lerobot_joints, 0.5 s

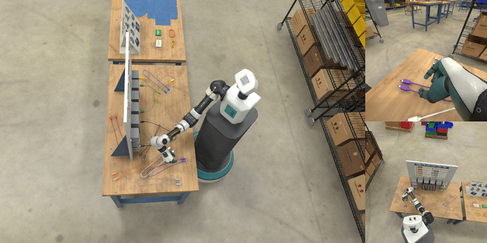R joints 39 3 68 54 -105 -36, 505 -88 81, -47 30 -83, 48 87 4, 16, tips 15 25 124, 15 68 125, 6 44 74, -10 40 66, -21 39 60. Torso joints 359. Base. Camera 1085 242 1968, -40 -24 -88, -69 71 12
{"j1.pos": 39.4, "j2.pos": 2.5, "j3.pos": 67.6, "j4.pos": 54.4, "j5.pos": -105.2, "j6.pos": -36.3, "grip.pos": 17, "thumb_x.pos": 14.9, "thumb_y.pos": 24.8, "thumb_z.pos": 124.2, "index_x.pos": 15.1, "index_y.pos": 68.4, "index_z.pos": 125.2, "middle_x.pos": 6.4, "middle_y.pos": 43.8, "middle_z.pos": 74.3, "ring_x.pos": -9.8, "ring_y.pos": 40.4, "ring_z.pos": 66.1, "little_x.pos": -21.0, "little_y.pos": 38.7, "little_z.pos": 59.9, "t1.pos": 359.5, "forward.pos": 0.0, "left.pos": 0.0, "turn_left.pos": 0.0}

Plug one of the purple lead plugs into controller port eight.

{"j1.pos": 39.4, "j2.pos": 2.3, "j3.pos": 67.6, "j4.pos": 54.2, "j5.pos": -105.2, "j6.pos": -36.2, "grip.pos": 17, "thumb_x.pos": 15.3, "thumb_y.pos": 24.4, "thumb_z.pos": 124.1, "index_x.pos": 15.0, "index_y.pos": 68.1, "index_z.pos": 125.1, "middle_x.pos": 6.4, "middle_y.pos": 44.0, "middle_z.pos": 74.6, "ring_x.pos": -9.8, "ring_y.pos": 40.5, "ring_z.pos": 65.4, "little_x.pos": -20.7, "little_y.pos": 38.6, "little_z.pos": 59.9, "t1.pos": 359.5, "forward.pos": -10.7, "left.pos": -38.2, "turn_left.pos": 4.5}
